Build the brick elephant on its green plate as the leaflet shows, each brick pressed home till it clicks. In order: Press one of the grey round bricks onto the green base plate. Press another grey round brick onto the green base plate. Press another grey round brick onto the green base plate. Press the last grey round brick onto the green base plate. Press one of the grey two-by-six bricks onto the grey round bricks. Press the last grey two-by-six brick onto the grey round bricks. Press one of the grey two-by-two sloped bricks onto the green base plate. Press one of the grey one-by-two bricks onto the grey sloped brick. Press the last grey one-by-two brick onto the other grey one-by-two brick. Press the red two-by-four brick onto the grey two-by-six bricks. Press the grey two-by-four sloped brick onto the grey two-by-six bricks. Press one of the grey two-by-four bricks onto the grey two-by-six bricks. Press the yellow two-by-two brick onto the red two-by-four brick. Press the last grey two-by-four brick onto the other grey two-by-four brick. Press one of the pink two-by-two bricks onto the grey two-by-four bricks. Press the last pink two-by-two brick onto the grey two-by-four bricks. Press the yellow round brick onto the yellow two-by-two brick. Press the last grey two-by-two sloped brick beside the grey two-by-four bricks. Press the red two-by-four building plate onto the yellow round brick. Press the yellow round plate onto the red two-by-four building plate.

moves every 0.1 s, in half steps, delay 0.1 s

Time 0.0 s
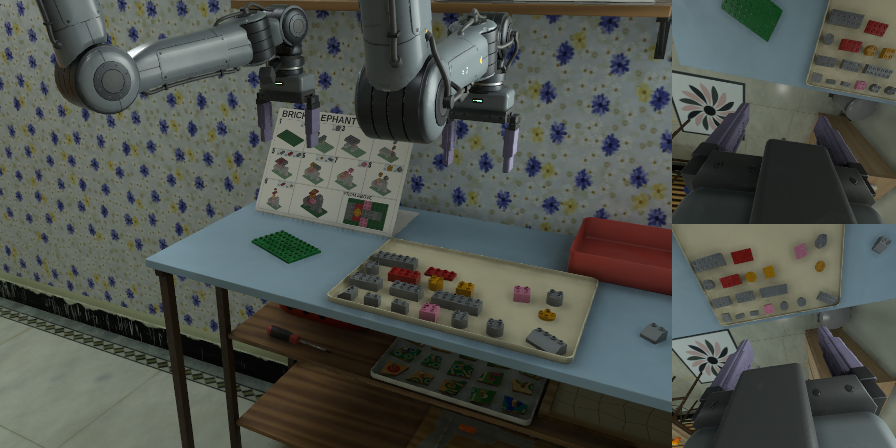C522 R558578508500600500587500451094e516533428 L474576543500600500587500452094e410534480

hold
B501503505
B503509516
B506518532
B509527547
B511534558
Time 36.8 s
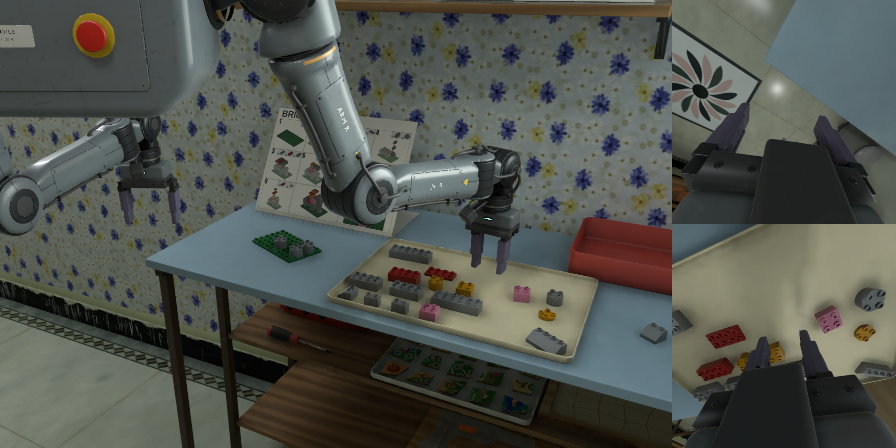C522 R580642533500600500581500441044e510576479 L395626566500600500600500492094e363583482

R593500454500494500500
R583504457500494500500
R570508465500496498500
R549512476500498498500
R530516484
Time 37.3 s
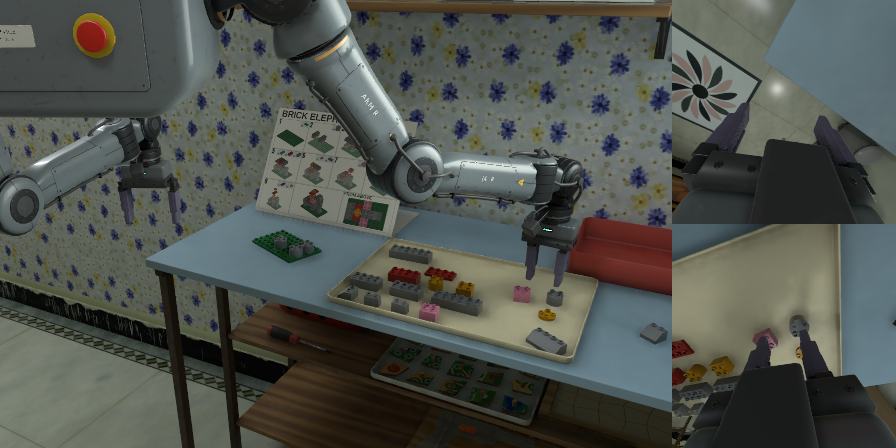C522 R602643522500600500583500445044e526567479 L395626566500600500600500492094e363583482

R513510494
R504502500
hold
hold
R500512500
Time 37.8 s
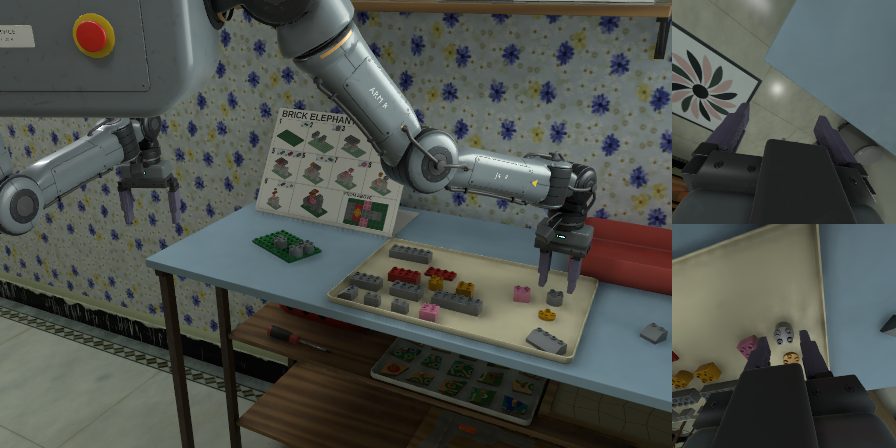C522 R605645521500600500584500445044e529566480 L395626566500600500600500492094e363583482

R500526500
R500528502500498500500
R500524500
R500518500
R500512500
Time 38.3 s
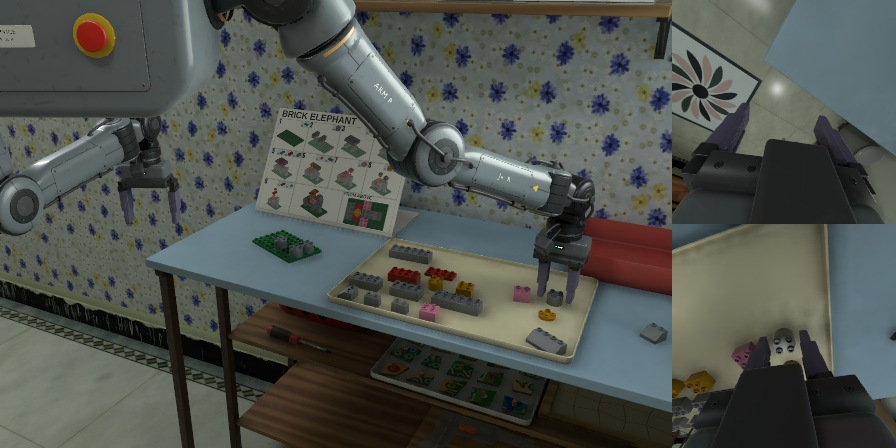C522 R605652521500600500584500446044e531563481 L395626566500600500600500492094e363583482

hold
R500500500
R500500500500500500460
R500500500500500500460
R500500500500500500460
hold
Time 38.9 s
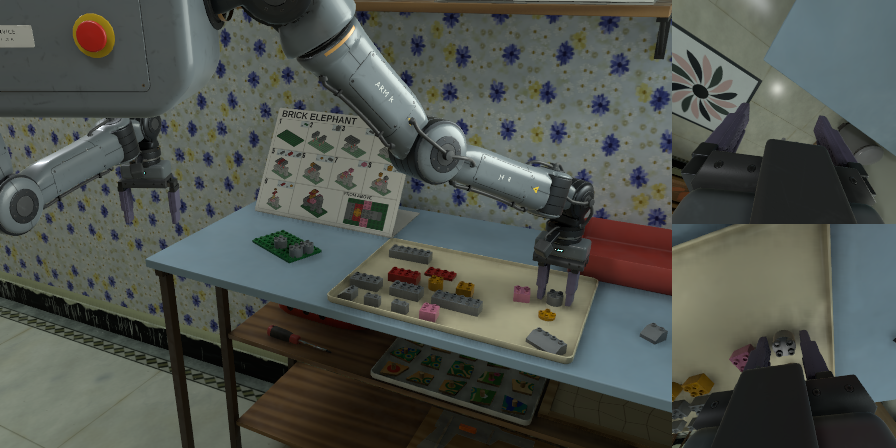C522 R605652521500600500584500446044e532563481 L395626566500600500600500492094e363583482

hold
R500500500500500500467
hold
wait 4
R498480502
R493460505500502500500
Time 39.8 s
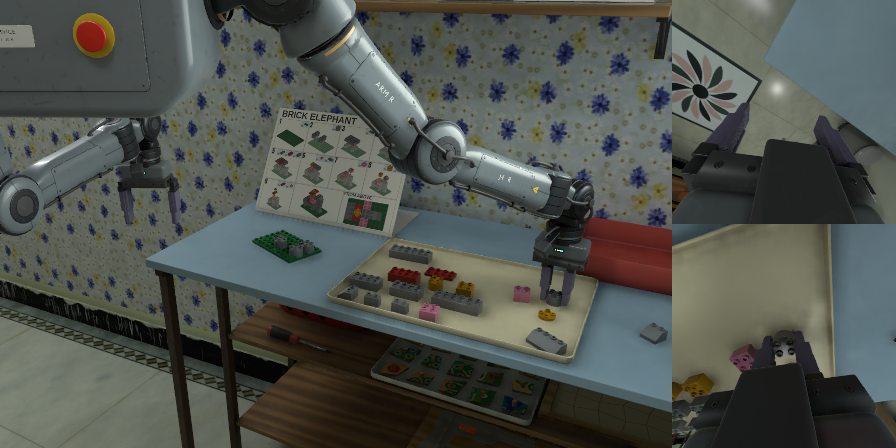C522 R605652521500600500584500446030e531564481 L395626566500600500600500492094e363583482

R473456513
R453460524500504500500
R432472537500504500500
R417486545500506502500
R410494552500506502500
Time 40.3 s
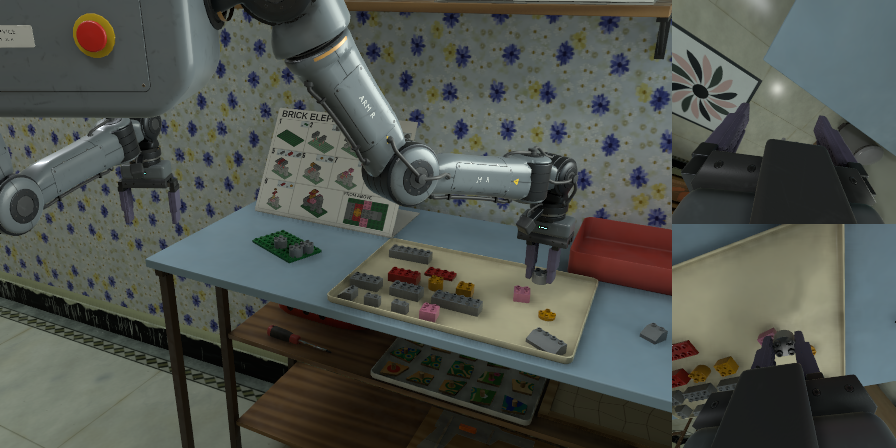C522 R593642527500600500582500443030e516573479 L395626566500600500600500492094e363583482

R408498552500506500500
R407502550500506500500
R409502550500506500500
R410500552500506502500
R410500552500506502500
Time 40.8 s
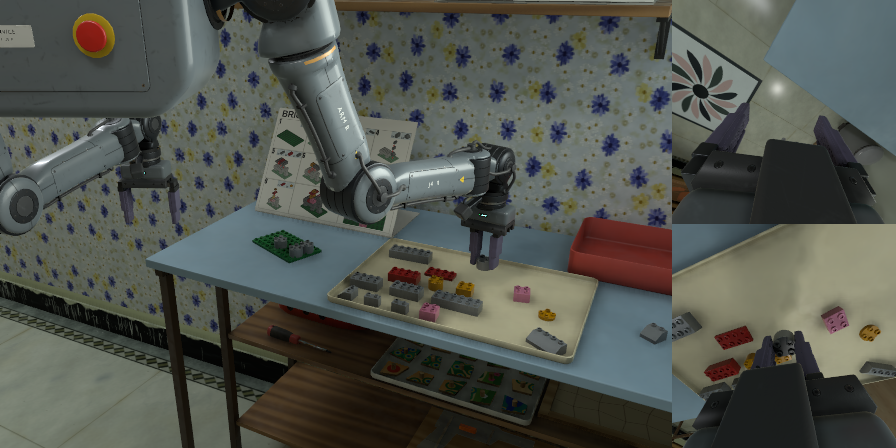C522 R568641542501600500579500438030e502579479 L395626566500600500600500492094e363583482

R410500552500506500500
R409500550500506500500
R409500550500506500500
R409500550500506500500
R411500549500506502500
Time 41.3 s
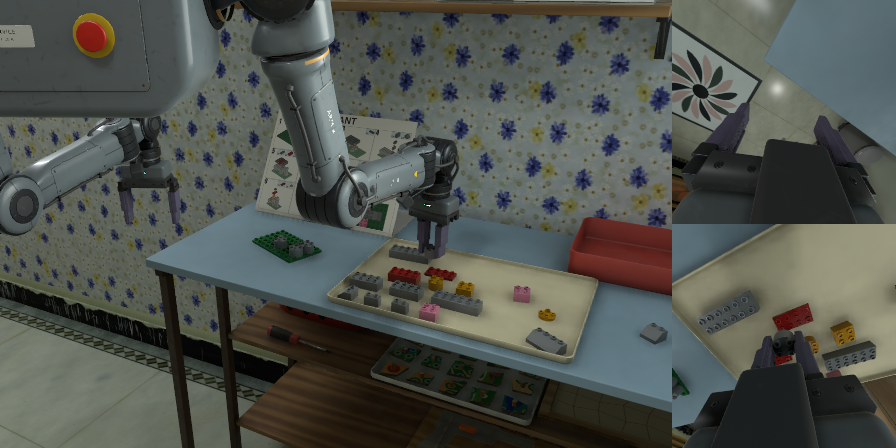C522 R543641556501600500575500434030e493580480 L395626566500600500600500492094e363583482

R409500550500506502500
R410500552500506500500
R410498552500504500500
R409498550500504500500
R409500550500506500500
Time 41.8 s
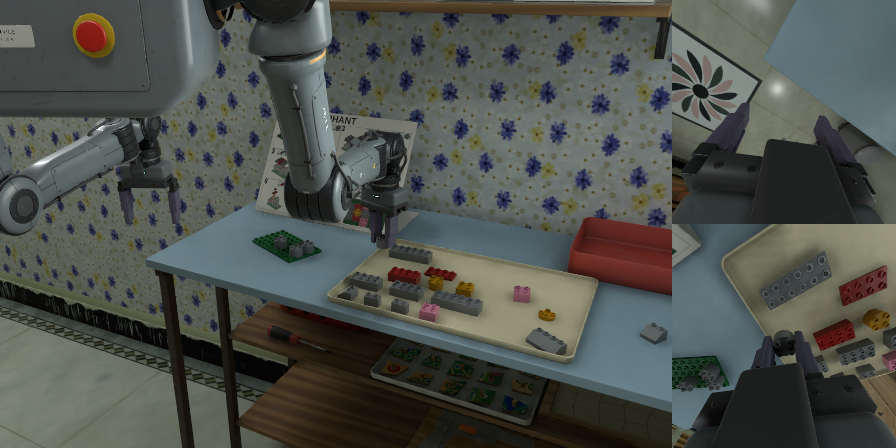C522 R515641571500600500571499430030e488579485 L395626566500600500600500492094e363583482

R410500552500506502500
R410498552500506502500
R410498552500506500500
R411500549500506500500
R409500550502506500500
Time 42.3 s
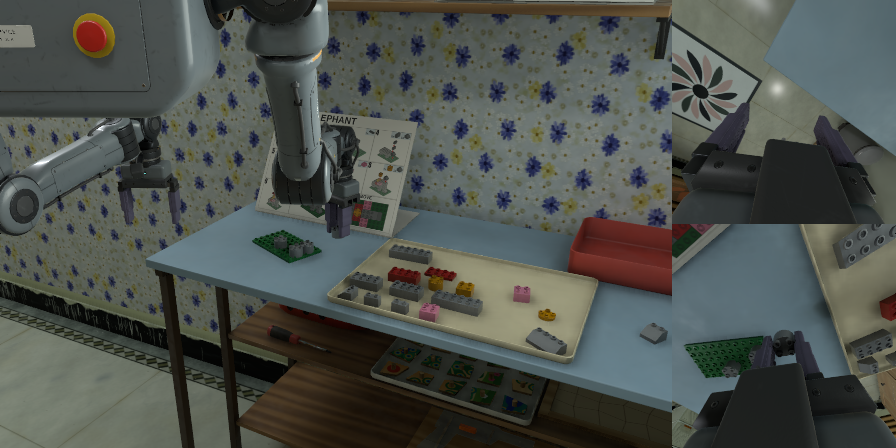C522 R493641584500600499567499426030e481575497 L395626566500600500600500492094e363583482

R413502549502506500500
R423506542500504500500
R434510536500504500500
R455514526
R473518513500502502500
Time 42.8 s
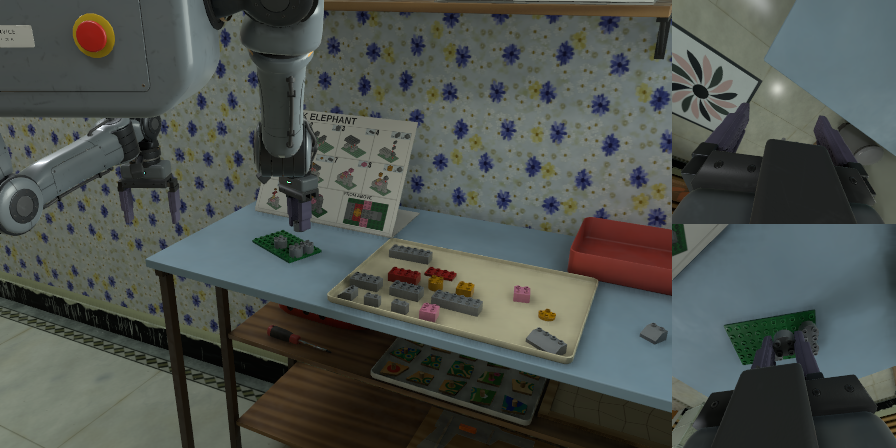C522 R471643596501600500563499423030e472566510 L395626566500600500600500492094e363583482

R489512505
hold
hold
hold
R500514500
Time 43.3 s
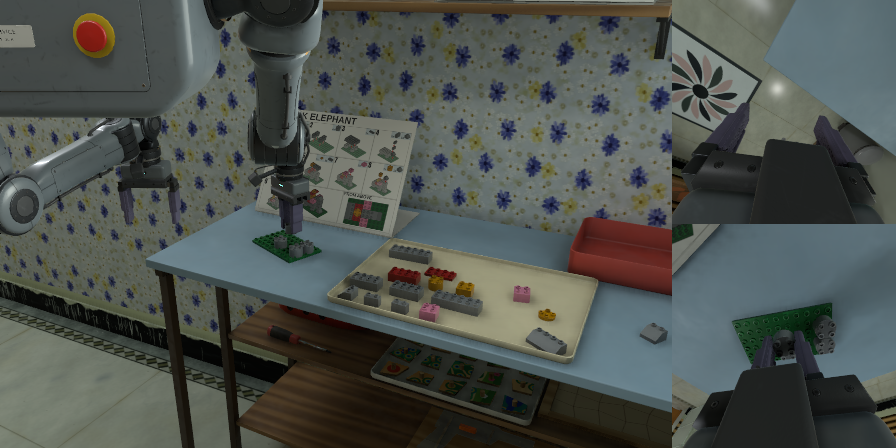C522 R469645597500600500563500422030e471565511 L395626566500600500600500492094e363583482

R500526502
R498524500
R496518499
R498514498
R500510500
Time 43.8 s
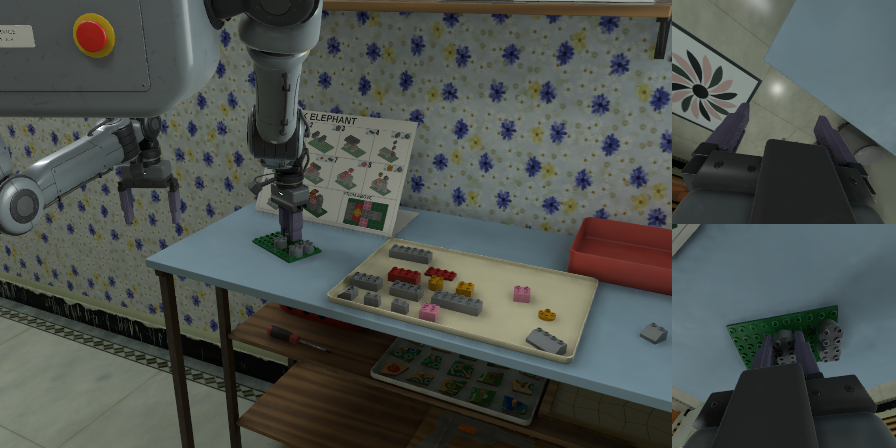C522 R469651597500600500563500422030e471563513 L395626566500600500600500492094e363583482

R500506502
R500506500
R500508498
R500512496
R499516492
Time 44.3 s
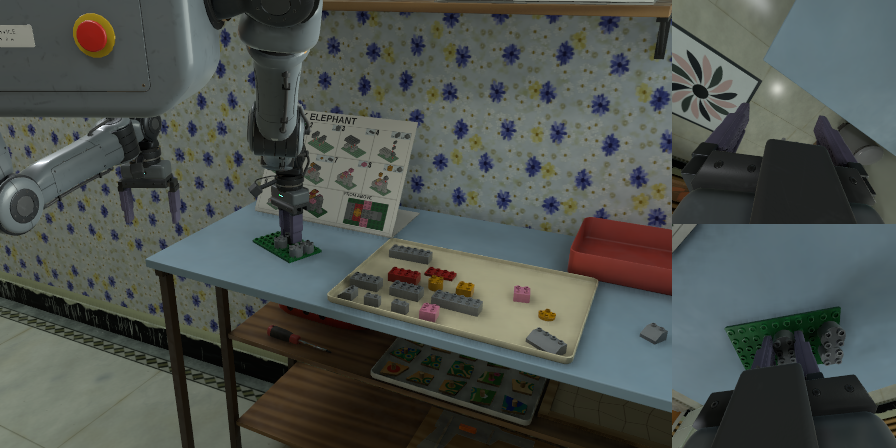C522 R469651597500600500563500422030e471562514 L395626566500600500600500492094e363583482

R501520492
hold
hold
R500510496
R500504500500498498510
R500502500
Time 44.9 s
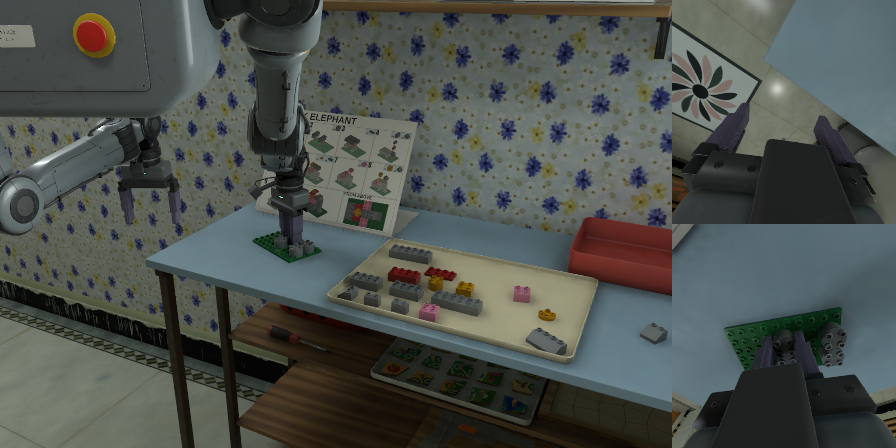C522 R469652597500600500563500423030e471562515 L395626566500600500600500492094e363583482

R500502500500500500500
hold
hold
hold
hold
R502480500
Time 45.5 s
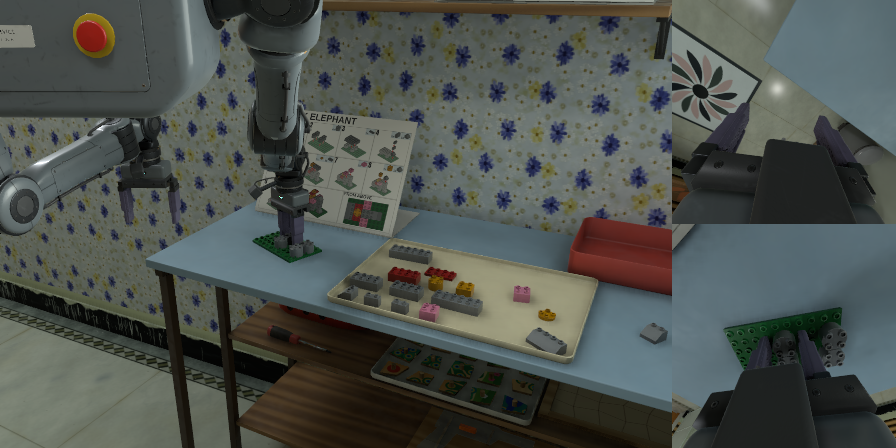C522 R469652597500600500563500422040e471561515 L395626566500600500600500492094e363583482

R504460498500498500504
R512452486500492500500
R527454474500482500500
R549466456498470500500
R565480441498460500500
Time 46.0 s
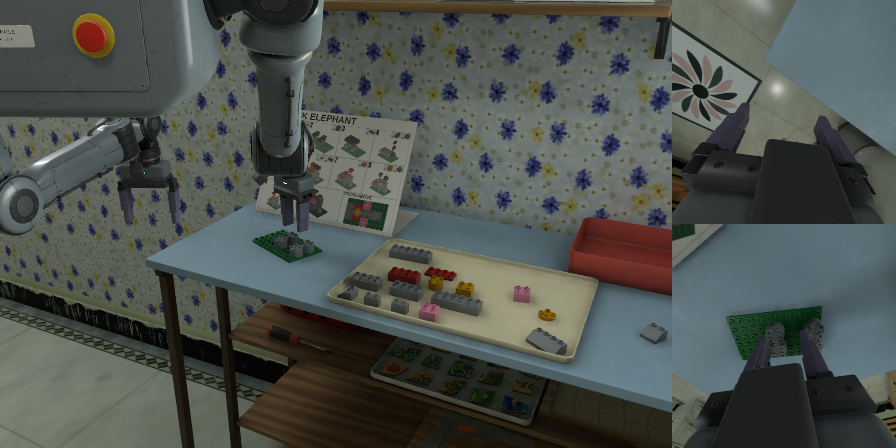C522 R476640590500600500576500435044e475571503 L395626566500600500600500492094e363583482

R574494432500454500500
R578502428500452500500
R578504428500452500500
R578504430500452500500
R578504432498452500500
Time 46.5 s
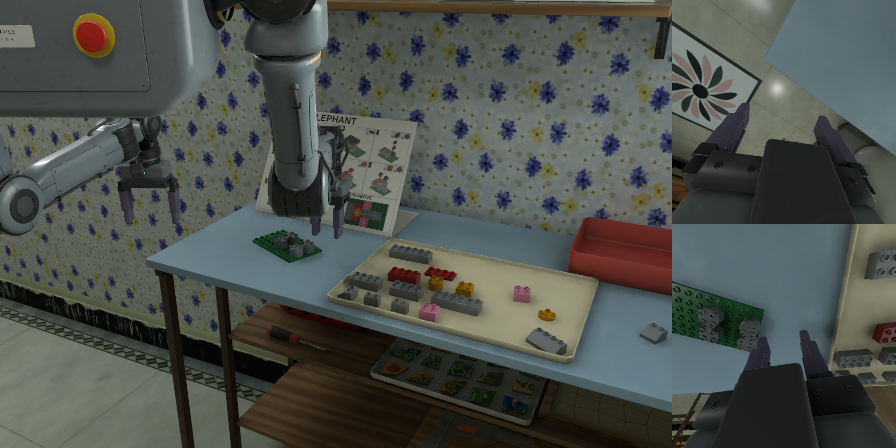C522 R498640571500600500597500475044e483581483 L395626566500600500600500492094e363583482

R576504432498450500500
R576504430500452500500
R576504428500452500500
R576504430500452498500
R576504432500452498500
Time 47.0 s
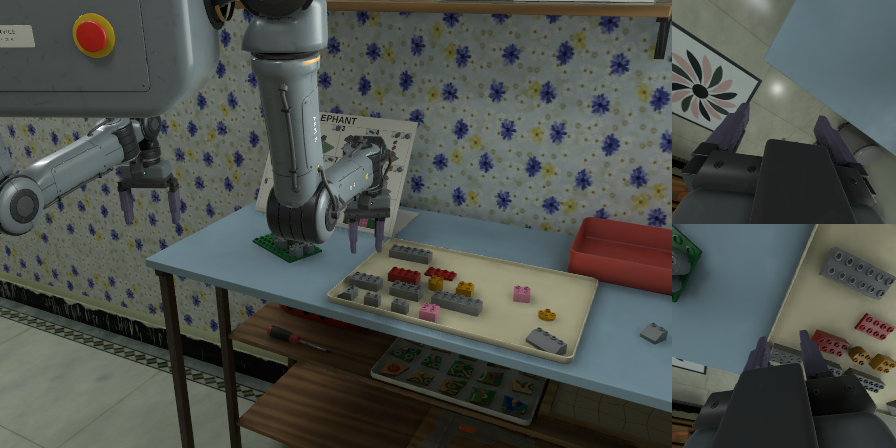C522 R519641551500600500598500522044e484584469 L395626566500600500600500492094e363583482

R576504432500452500500
R576502430500452500500
R576502430500450500500
R576504432498450500500
R574504434498452500500
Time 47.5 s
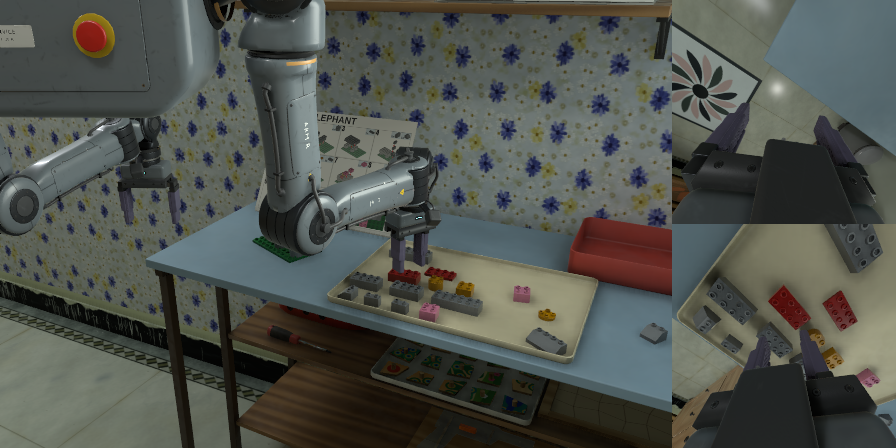C522 R540642532500600500577500564044e483584465 L395626566500600500600500492094e363583482

R574504434500454500500
R565506439500458500500
R554508449500464498500
R540512465500476498500
R525516477500486500500
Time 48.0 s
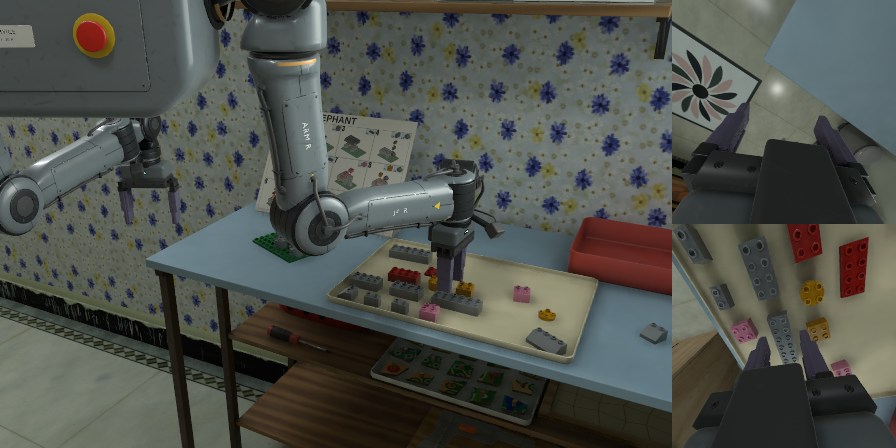C522 R555644518500600500552500585044e488584464 L395626566500600500600500492094e363583482

R511510491500492500500
R502504498
R500500500
hold
R500502500
R500512500
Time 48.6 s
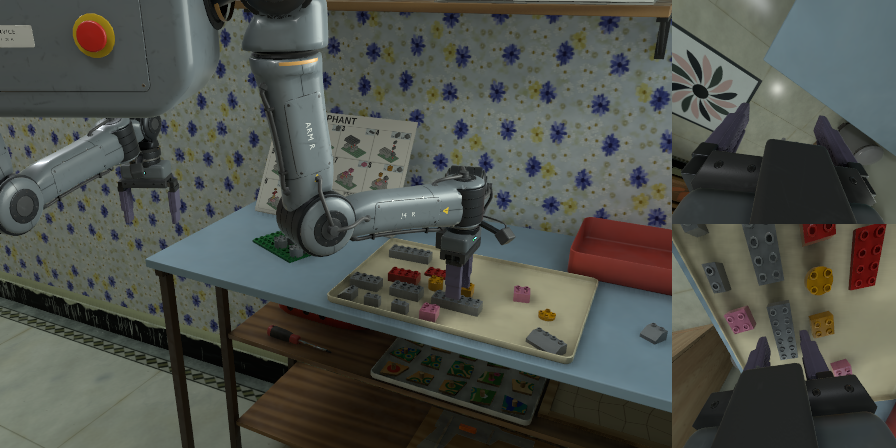C522 R556645518500600500550500587044e489584464 L395626566500600500600500492094e363583482

R500524500
R500526502
R500524500
R500518500
R500512500
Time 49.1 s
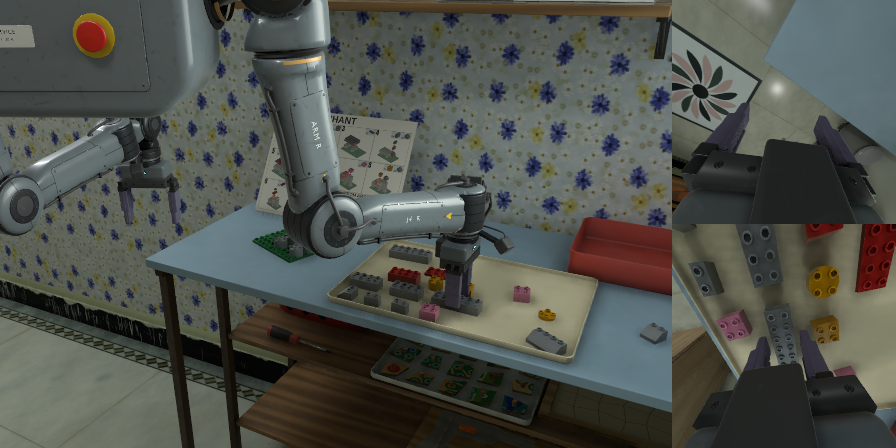C522 R556652518500600500550500587044e492584460 L395626566500600500600500492094e363583482

hold
hold
R500500500500500500460
R500500500500500500460
R500500500500500500460
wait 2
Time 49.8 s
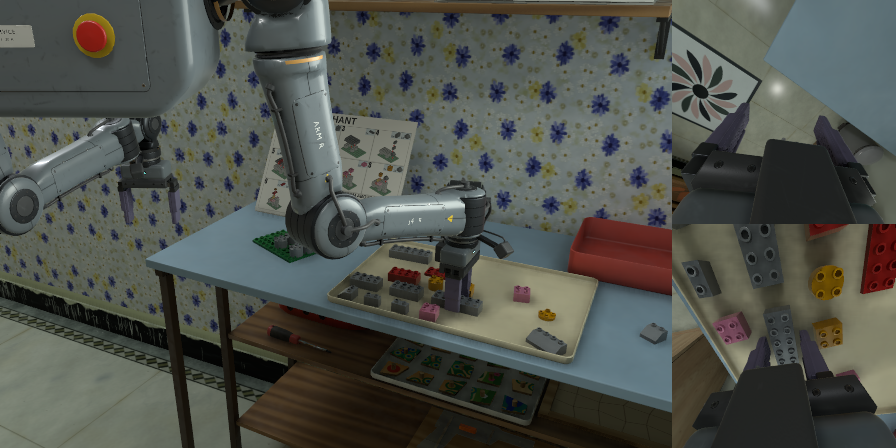C522 R556652518500600500550500587031e493583460 L395626566500600500600500492094e363583482

R500500500500500500468
hold
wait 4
R498480502
R493460507
R476454519500502500500
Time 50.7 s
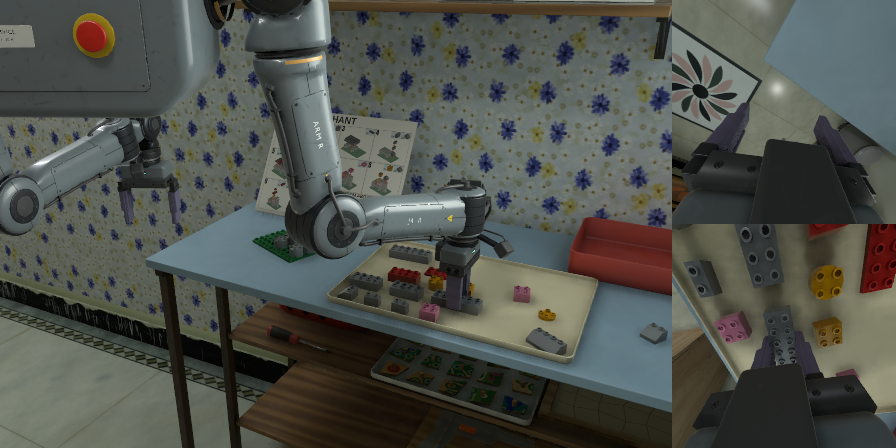C522 R555648518500600500550500587030e490584462 L395626566500600500600500492094e363583482

R460460531500506500500
R439472546500508500500
R425486558498508500500
R417494563500510500500
R417498563500510500500
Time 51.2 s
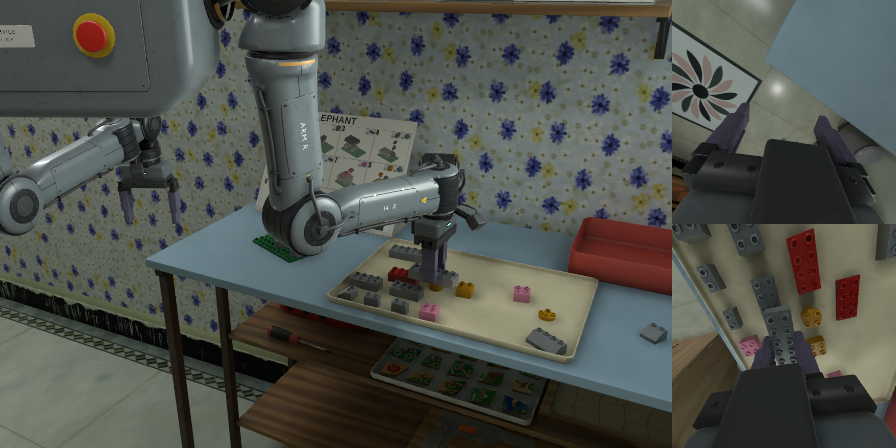C522 R538641532501600500557500583030e482584465 L395626566500600500600500492094e363583482

R417500563500510502500
R417500565500510502500
R417500565502510500500
R417500565502510500500
R417500563500510502500
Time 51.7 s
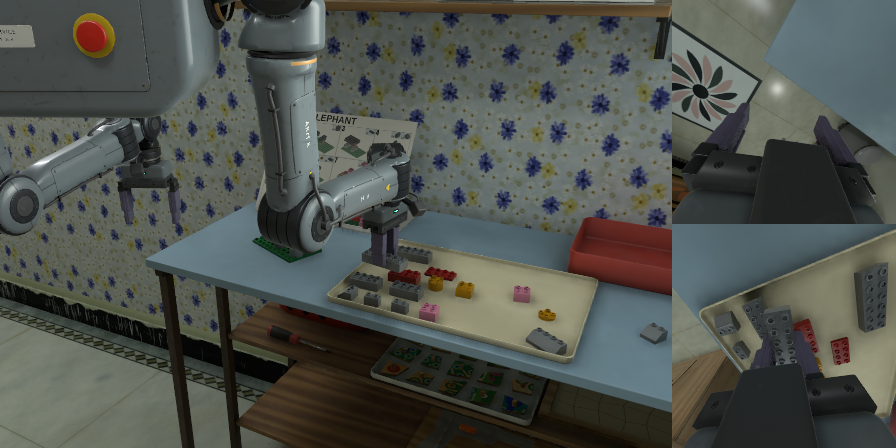C522 R517641547501600500564500577030e482584467 L395626566500600500600500492094e363583482

R417498565500510502500
R417498565500510500500
R417500565500508500500
R419500562500508500500
R417498563502510500500
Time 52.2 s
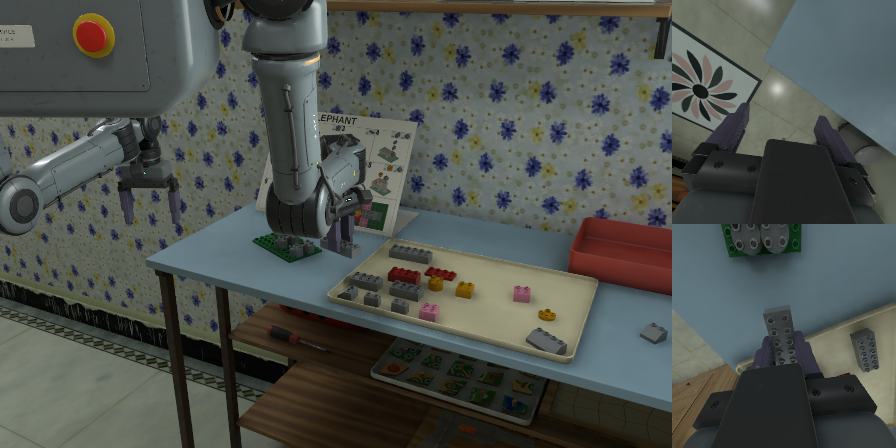C522 R492641567500600499571500570030e483582479 L395626566500600500600500492094e363583482

R417498563502510502500
R419500562500510502500
R427504558500508500500
R439506548500506500500
R458512531500506500500
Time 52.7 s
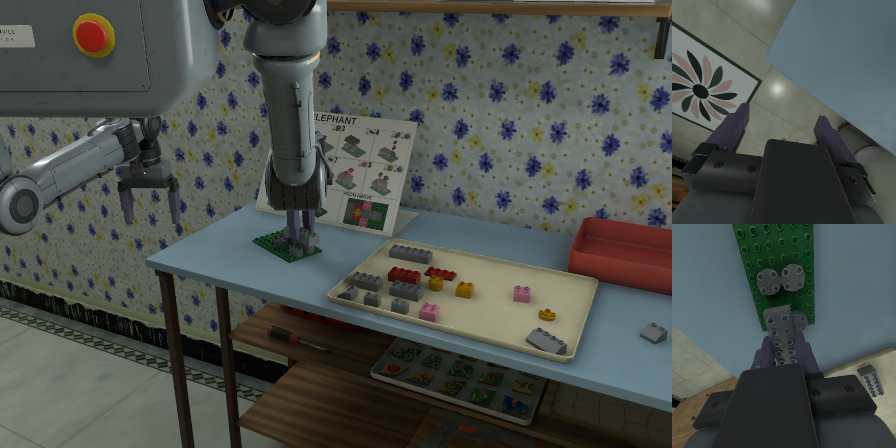C522 R471642583500600499577500564030e479576494 L395626566500600500600500492094e363583482

R472514520
R487510508
hold
R502500500
hold
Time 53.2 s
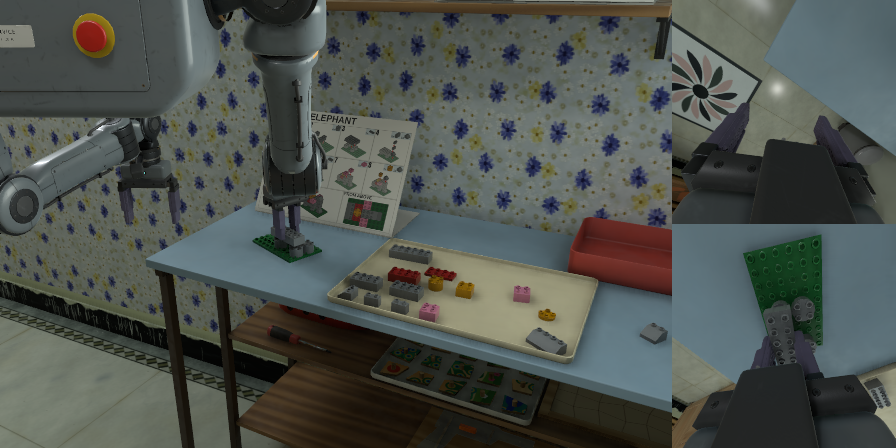C522 R468644586500600500578500563030e478574498 L395626566500600500600500492094e363583482

hold
R500504502
R502508502
R502510502
R500510502
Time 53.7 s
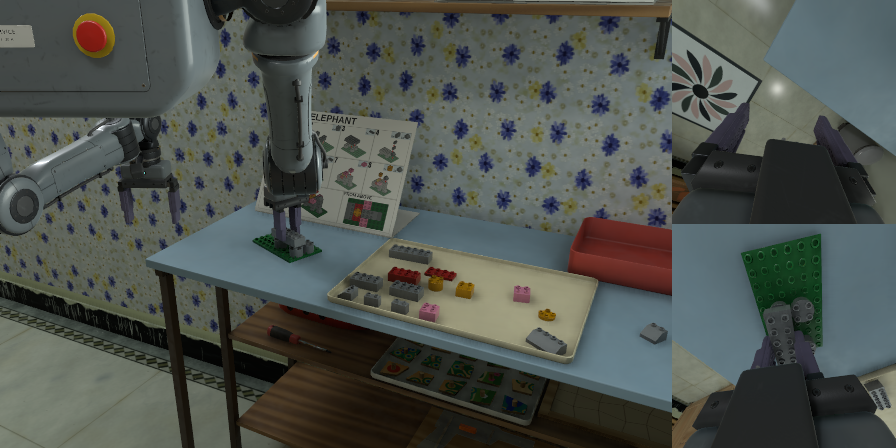C522 R468646586500600500578500563030e479574498 L395626566500600500600500492094e363583482

R498508500
R500508498
R500514496500500500500
R499520492
R501528490
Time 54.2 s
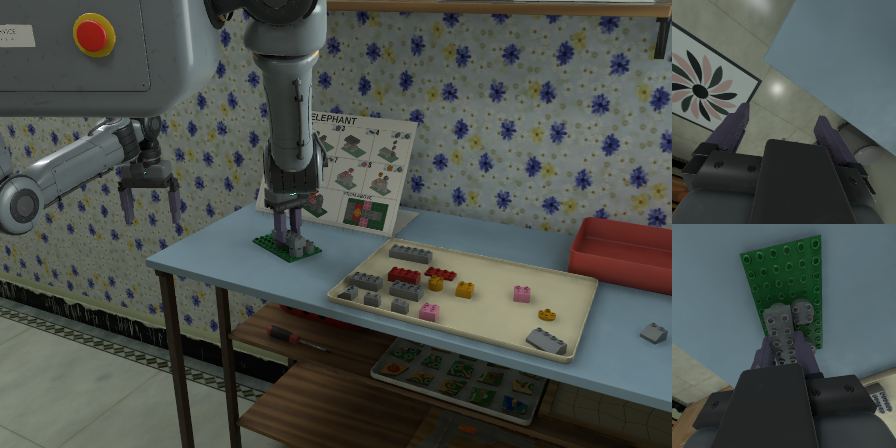C522 R468646587499600500578501563030e479574499 L395626566500600500600500492094e363583482

R500534488
R500536486
hold
hold
R501518492
R502502498
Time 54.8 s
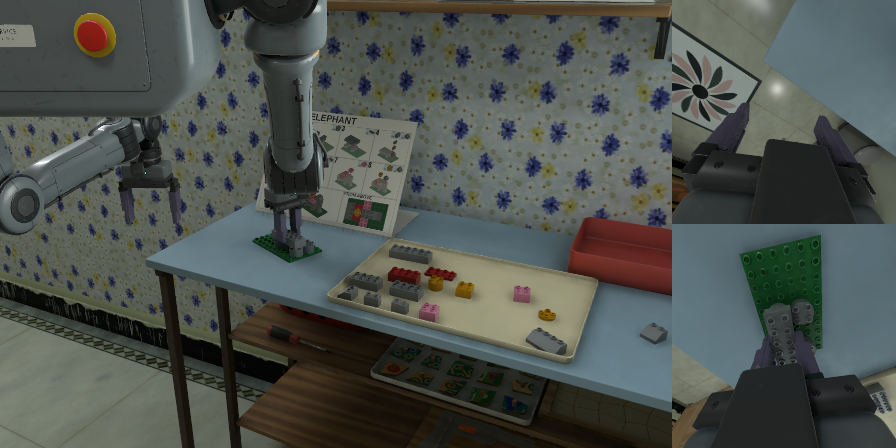C522 R468646587500600500578500563030e479574498 L395626566500600500600500492094e363583482

R500492500
R500488500
R500490502
hold
hold
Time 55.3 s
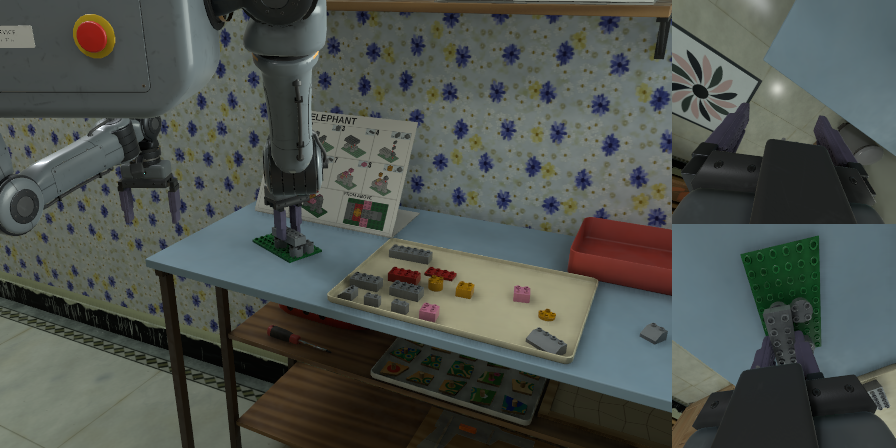C522 R468644587500600500578500563030e479574498 L395625566500600500600500492094e363583482

hold
R498504500
R498506498
R498508498
R500510498
R500508500
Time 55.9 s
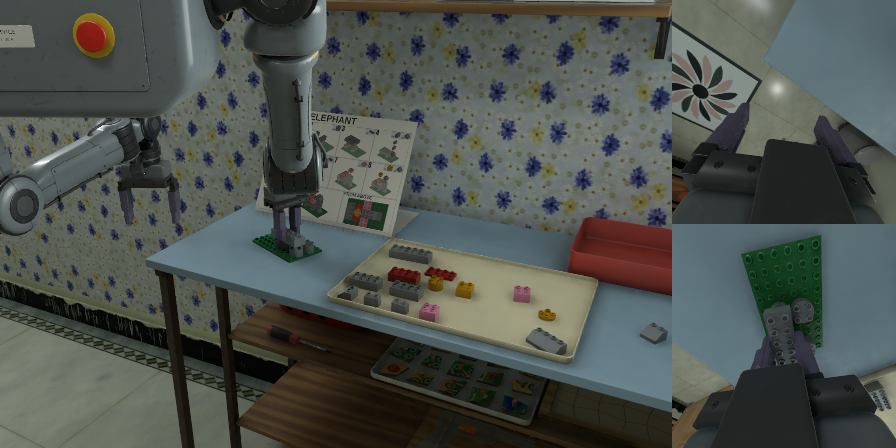C522 R468646586500600500578500563030e479574498 L395626566500600500600500492094e363583482

R500506500
R500512496
R501518494
R501526490
R500532488
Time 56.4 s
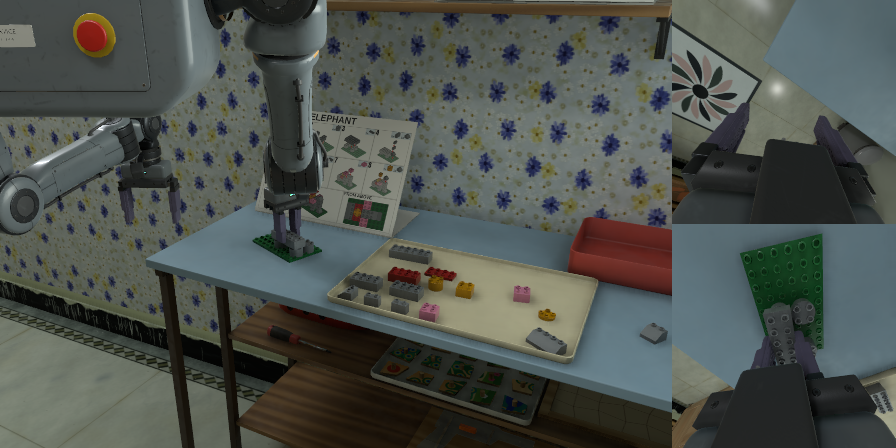C522 R468647586500600500578500563030e479574498 L395625566500600500600500492094e363583482

R500530488
hold
hold
R501516494
R500504498498500500510
R500502500
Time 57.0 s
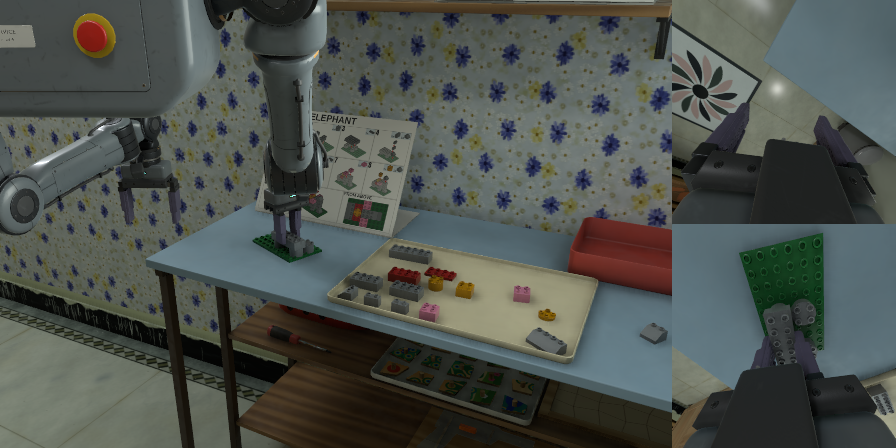C522 R468647586500600500578500563030e479574499 L395626566500600500600500492094e363583482

hold
hold
hold
hold
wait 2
R500482500
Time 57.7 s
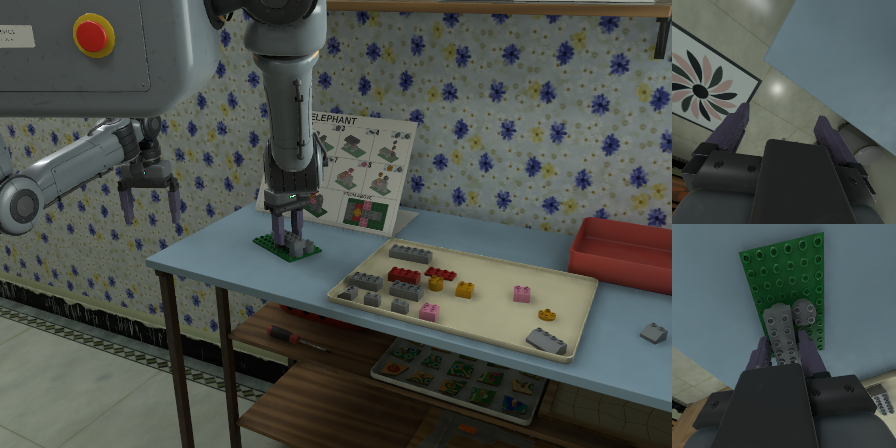C522 R468647586500600500578500563040e479574499 L395625566500600500600500492094e363583482

R504464500500502500540
R517458494500508500540
R533462488500518500540
R554474481500530500540
R573486475500538500537
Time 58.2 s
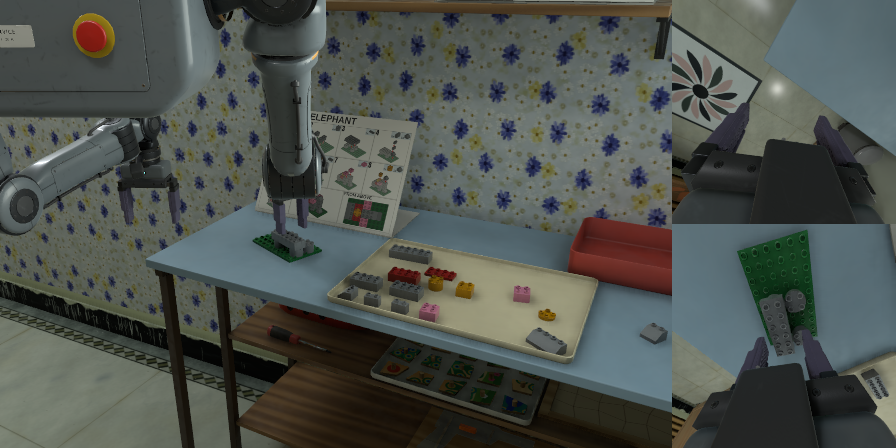C522 R473638585500600500584500555064e479576494 L395626566500600500600500492094e363583482

R587498471500544500500
R591506471500548498500
R591510471500548498500
R589510471500548500500
R591512471500548500500
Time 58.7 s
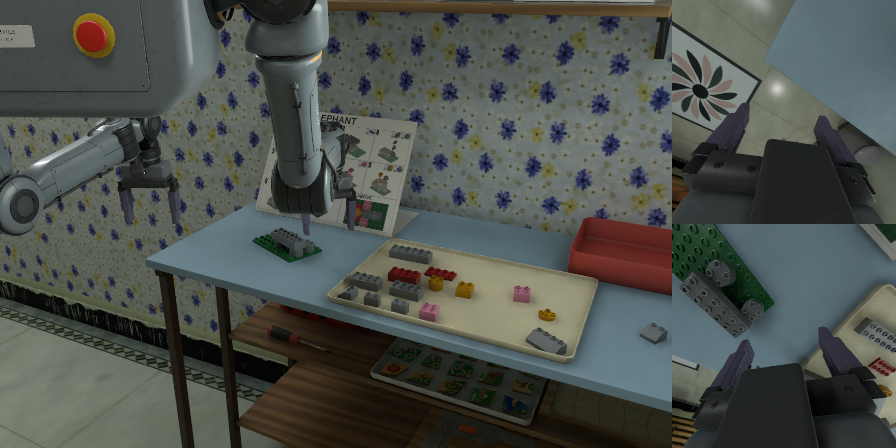C522 R497638577500600500599500514094e485579486 L395626566500600500600500492094e363583482

R591512471498548500500
R589512471498548500500
R587512473500546498500
R577512474500540498500
R562514478500532500500
